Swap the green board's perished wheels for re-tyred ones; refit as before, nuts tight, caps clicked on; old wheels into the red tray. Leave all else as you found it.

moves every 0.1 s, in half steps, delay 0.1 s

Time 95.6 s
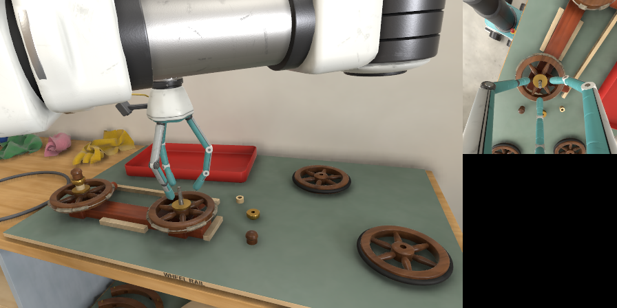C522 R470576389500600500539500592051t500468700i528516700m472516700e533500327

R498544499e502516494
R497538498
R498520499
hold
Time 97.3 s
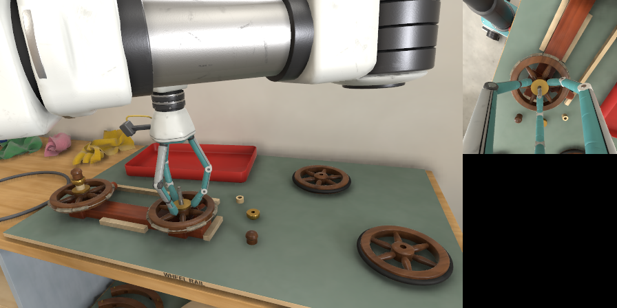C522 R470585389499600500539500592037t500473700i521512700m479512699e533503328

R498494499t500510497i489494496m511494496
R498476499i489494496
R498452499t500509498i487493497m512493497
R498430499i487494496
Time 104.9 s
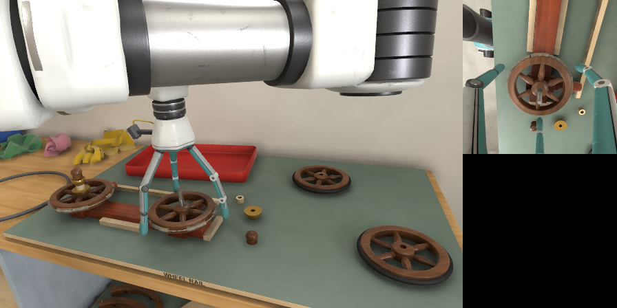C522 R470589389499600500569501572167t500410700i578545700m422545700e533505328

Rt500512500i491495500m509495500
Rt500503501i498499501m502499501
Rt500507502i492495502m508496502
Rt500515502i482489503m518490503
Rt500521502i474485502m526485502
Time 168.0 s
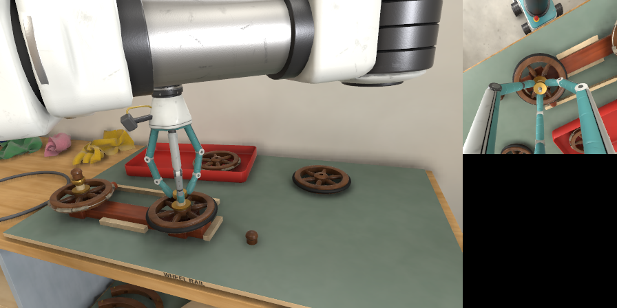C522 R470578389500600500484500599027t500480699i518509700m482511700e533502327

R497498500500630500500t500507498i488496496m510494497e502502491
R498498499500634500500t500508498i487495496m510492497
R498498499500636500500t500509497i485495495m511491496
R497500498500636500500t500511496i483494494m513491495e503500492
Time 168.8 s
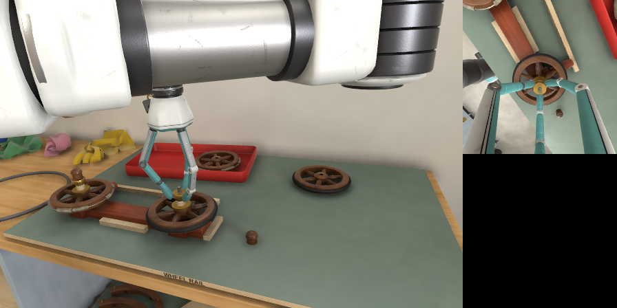C522 R470579389499600500600501509024t500482698i516509699m484509699e533503327

R497498498498636499500
R497498498498636499500
R497498498500634500500
R497498498501634498500
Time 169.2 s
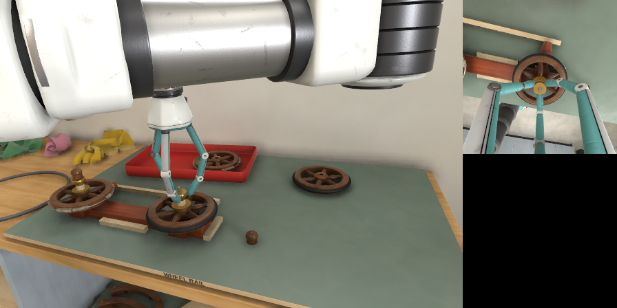C522 R470579389500600500572500431024t500482698i516509699m484509699e533503327

R497498498501636498500e502498494
R497498498500636500500
R498498499500636500500
R498498499500634500500
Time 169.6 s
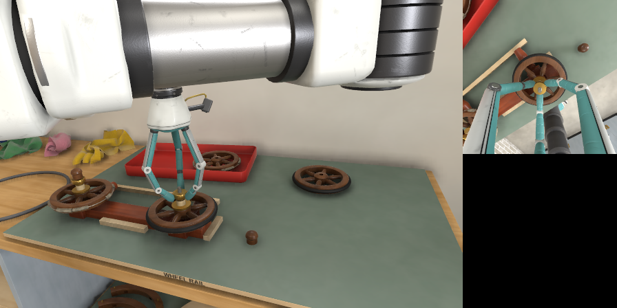C522 R470579389500600500495500400024t500482698i516508699m484509699e533503327

R498498499500634500500e502502494
R496498499500634500500
R497498498500636500500t500510498i484494495m514490495
R496498499500636500500t500511497i483493494m515489494e500502497
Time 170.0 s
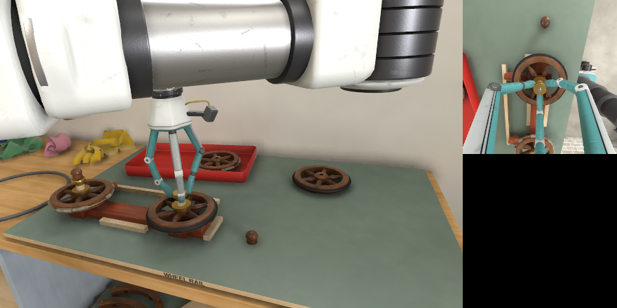C522 R470579389500600500421500438024t500482698i516509699m484509699e533504327

R498498499500636500500t500512497i482493494m516489494
R497498500500632500500
R498498499500614500500e502498494
R497498500500590500500t500510497i485494495m514491495
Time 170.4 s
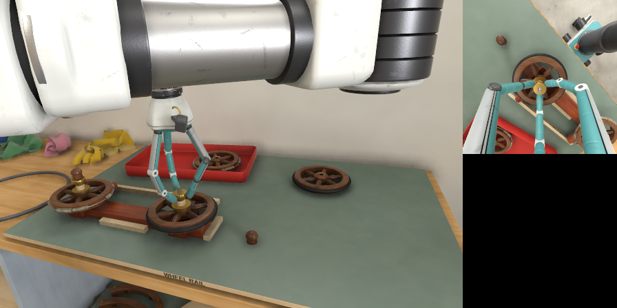C522 R470579389500600500402500519024t500482699i516509699m484509699e533504327

R497498500500554500500t500507498i487495496m511492496
R497498500500526500500
hold
hold
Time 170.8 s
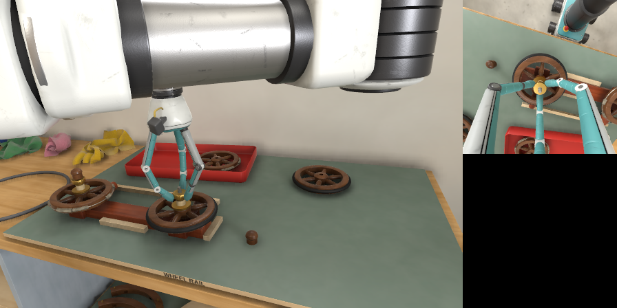C522 R470579389500600500418500557024t500482699i516509699m484509699e533504327

hold
R498498499500494500500t500504499i493498498m506496498
R498498499500484500500t500501500i500500501m500500501
R498498499500458500500t500499500i501500500m499500500
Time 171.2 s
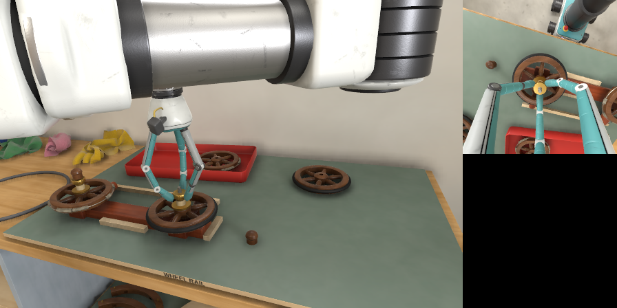C522 R470579389500600500417500556025t500481699i517509699m483509699e533504327

R497498498500432500500t500498500i501500500m499501500
R496498499500404500500t500498500i501500499m499501499
R496498499500386500500t500497500i502501500m498502500
R497498498500374500500i503502500m497502500e501494496
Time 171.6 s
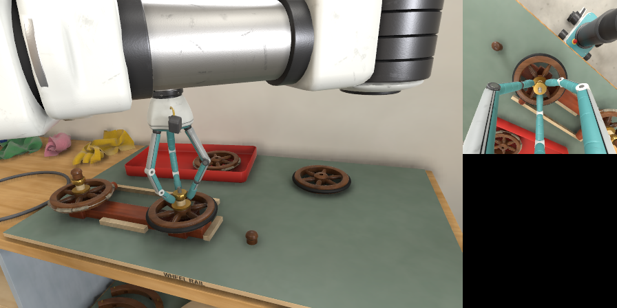C522 R470579389500600500401500513029t500479699i518510700m482510699e533504327

R498498499501372498500t500497500i503502500m497502500
R498498499501370498500
R496498499500370500500
R496496499500370500500
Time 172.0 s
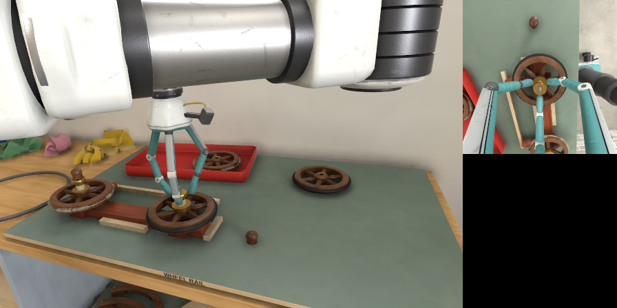C522 R470579389500600500422500437037t500476699i522512700m478512699e533503327

R496498499500372500500e502494494
R498498499501372498500t500499501
R498498499501370498500
R498498499500370500500
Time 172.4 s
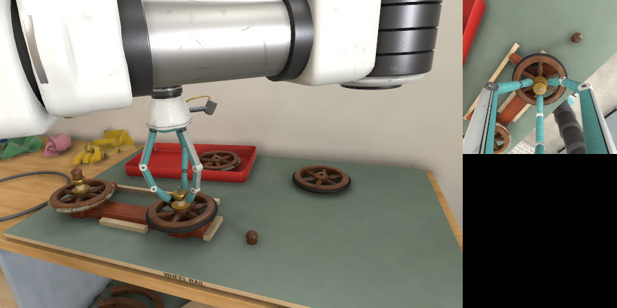C522 R470579389500600500493500400037t500475700i522512700m478513699e533503328

R497498498500370500500
R497496498500372500500e502500491
R497496498500372500500
R497498500500370500500
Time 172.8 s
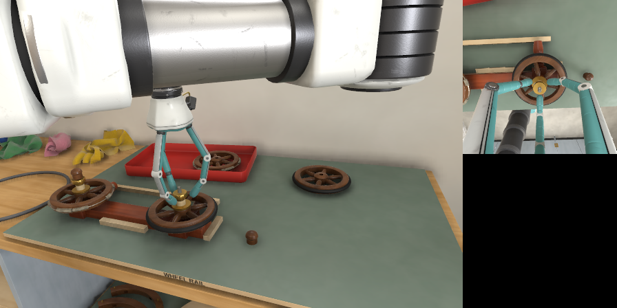C522 R470579389500600500568500427038t500474700i522512700m478513699e533503327

R497500500500370500500e503500492
R497498500500370500500
R497496498500372500500
R497498498500370500500e503496492
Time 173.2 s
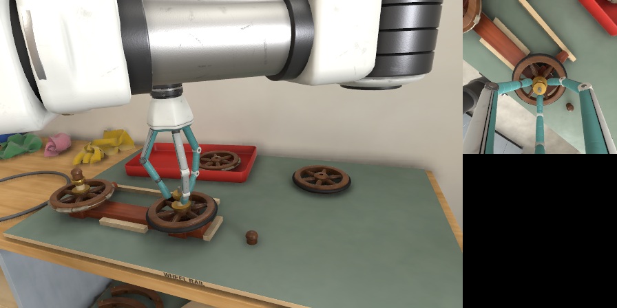C522 R470579389500600500600500501038t500474700i522512700m478513699e533503327

R498498499500370500500
R498498499500370500500
R498496499500372500500
R497498498500372500500
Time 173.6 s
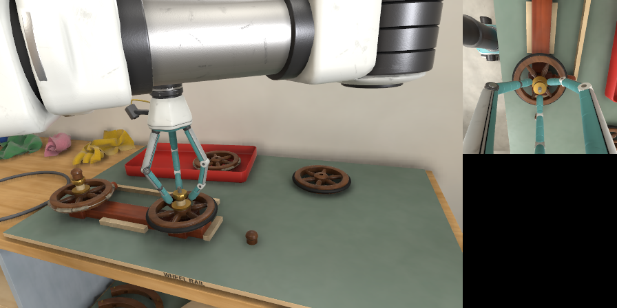C522 R470579389500600500568500574038t500474700i522512700m478513699e533503327

R497498500500374500500e502498494
R497498500500388500500
R497498500500410500500
R497498498500446500500
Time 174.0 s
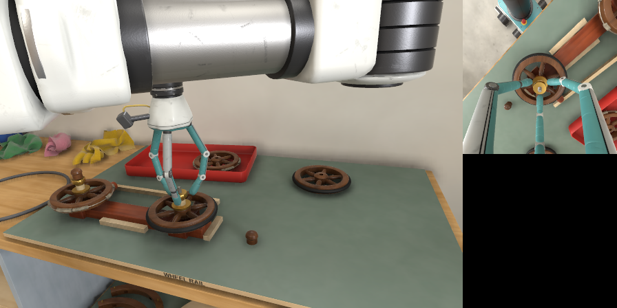C522 R470579389500600500499500600038t500474700i522512700m478513699e533502327

R497498498500476500500
hold
hold
hold
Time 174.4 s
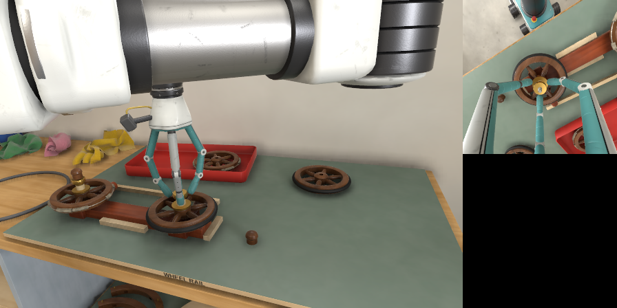C522 R470579389499600500482500598038t500474700i522512700m478513699e533503327

R498498499500504500500t500506500i495498500m504498500
R498498499500510500500
R497498500500518500500t500506500i495497500m504498500
R496498499501530498500t500505500i495497500m504497500
R496498499501550498500t500501500i500500499m504497500
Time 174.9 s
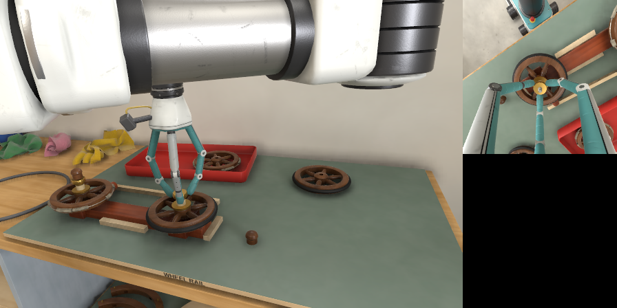C522 R470579389499600500487500599028t500480700i518510700m482511699e533503327

R497498498500572500500t500506498i493497498m505497498e503494492
R498498499500598500500t500514495i483492494m515491494
R498498499500618500500t500516494i481490493m517489493
R497496500500630500500
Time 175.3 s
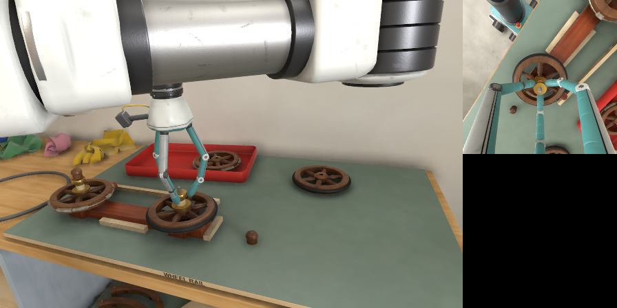C522 R470579389500600500529500596025t500482700i517509699m484511699e533502327

R497496500500634500500i481491493
R498496499500634500500m515488494e500502493
R498496499500632500500t500514496
R498496499500618500500t500516494i479490492m517487492
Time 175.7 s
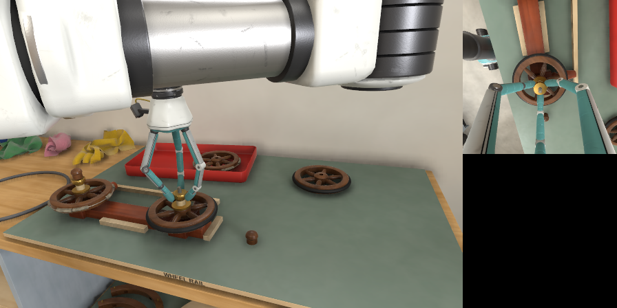C522 R470579389500600500590500543024t500482699i517509699m485510699e533503327

R498496499500600500500t500518494i477489491m520486491
R498496499500580500500t500514496i482492494m515488494e502498494
R498496499500566500500t500516495i479491493m517487493
R498496499500558500500t500518494i477489491m520486491
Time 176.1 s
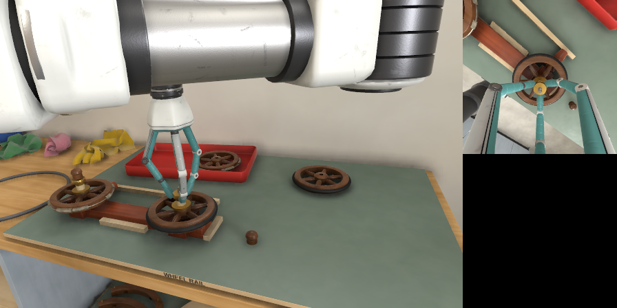C522 R470579389499600500598501478023t500482699i516509699m484510699e533503327

R497496498500556500500t500514496i482492494m516489494
R497496498500554500500i483492494
R497496498500554500500
R497496498498554499500
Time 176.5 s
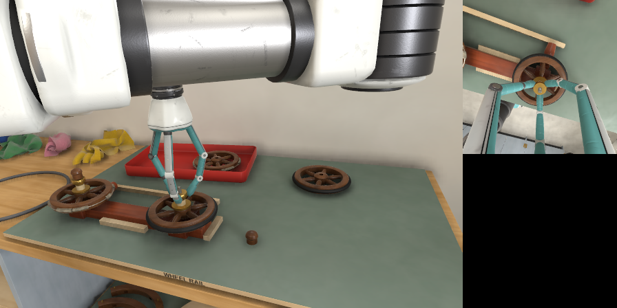C522 R470579389499600500583501444024t500482699i516509699m484509699e533503327

R497496498498554499500e501496498
R497496498501554498500
R498496499501554498500
R498496499500556500500
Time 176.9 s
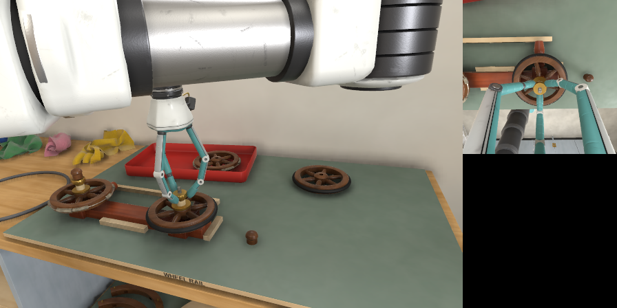C522 R470579389500600500559500420024t500482699i516509699m484509699e533503327

R498496499500556500500
R498496499500554500500
R497496498500554500500
R497496498500554500500
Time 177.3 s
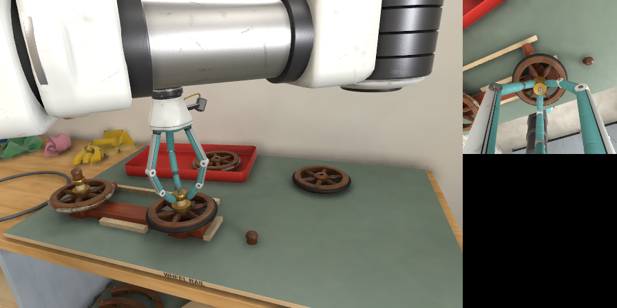C522 R470579389500600500528500404024t500482699i516509699m484510699e533504327

R498496499500554500500t500516495i480491493m518486492e501496496
R498496499500554500500t500518494i476491491m519484491
R497498498500500500500t500520493i473491490m521481490
Rm520480490
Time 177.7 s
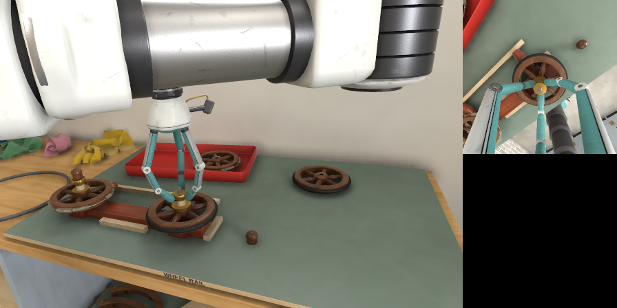C522 R470579389500600500494500400023t500482699i517507699m486512699e533503327

Ri472492490
hold
hold
R497496498500502500500
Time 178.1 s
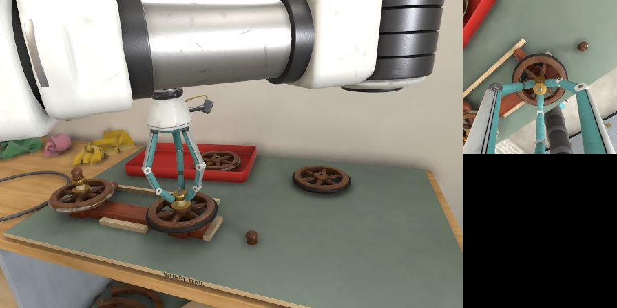C522 R470579389500600500503500400023t500482699i516508699m485510699e533503327

R496496499500514500500
R497496500500528500500
R497498500500536500500i473491490m520480489
R498498499500538500500
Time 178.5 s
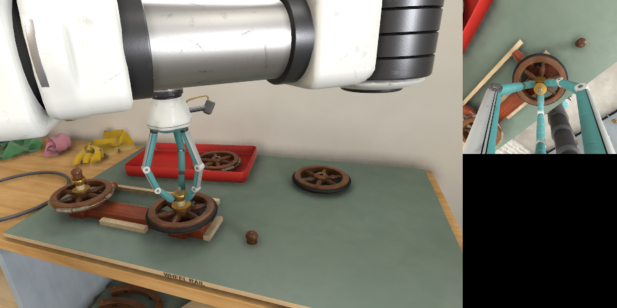C522 R470579389500600500492500400023t500483699i517508699m486511699e533504327

R498496499501536498500i472493489m519478489
R498496499501530498500
R498496499500522500500i471494489m518477489
R498498499500516500500
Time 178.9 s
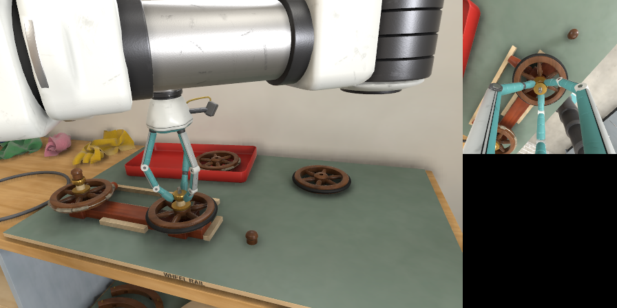C522 R470579389500600500473500404023t500483699i517507699m486512699e533504327

R497498498500514500500i470495489m518475489
R497498498500498500500
hold
Ri470496490m517475489
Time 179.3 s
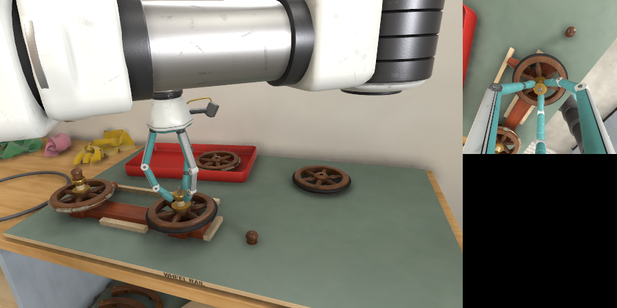C522 R470579389500600500470500405023t500483699i517507699m485511699e533504327

hold
hold
R497498500500510500500
R497498500500516500500
R498498499500514500500i470497490m518474489
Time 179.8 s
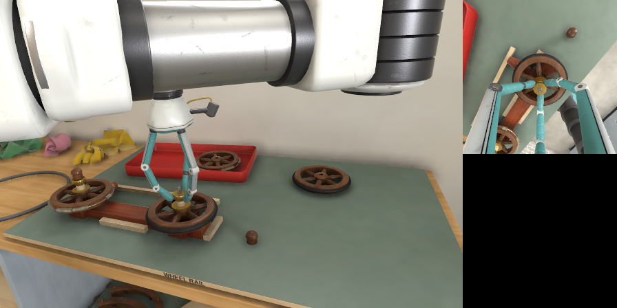C522 R470579389500600500470500405023t500483699i516508699m485511699e533504327

hold
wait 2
Rt500510497i485497495m510488495
R496498499500500500500t500501500i500499500m501500500
R496498499500498500500t500499500i501500500m499501500
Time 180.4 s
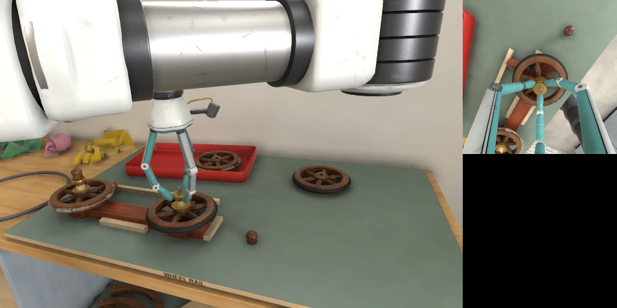C522 R470579389500600500465500406025t500482699i517508699m484511699e533504327

R497496498t500498500i501501500
R498486499t500498500i500502500m498500500
R498474499t500498500i501502500m497500500
R496460499t500492500i506504500m493503500
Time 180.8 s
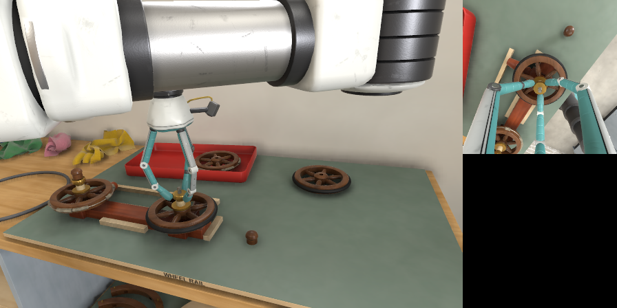C522 R470578389499600500466500406029t500480699i519509699m482512699e533504327

R500454497i506504500
R519454492m496502500
R543466482
R576494469i500501500
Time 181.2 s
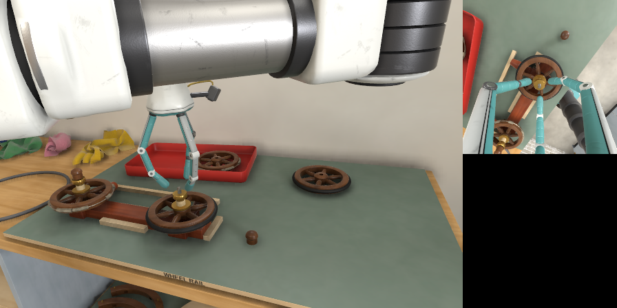C522 R472571388500600500466500406043t500472699i525513699m476514699e534502326

R600522460
R611546455
R609558457500500497500
R596564462
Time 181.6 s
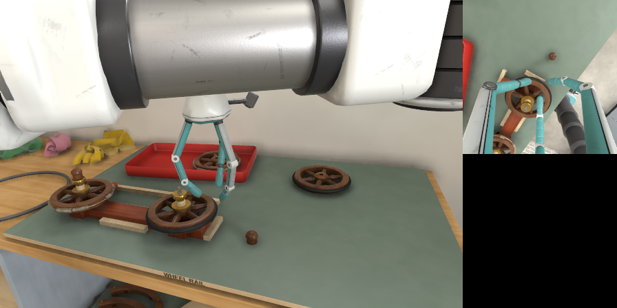C522 R490575381499600500466500406043t500472699i524514699m476514699e537503308

R580562467
R552554477
R530540487e500502470
R511522496e500498487
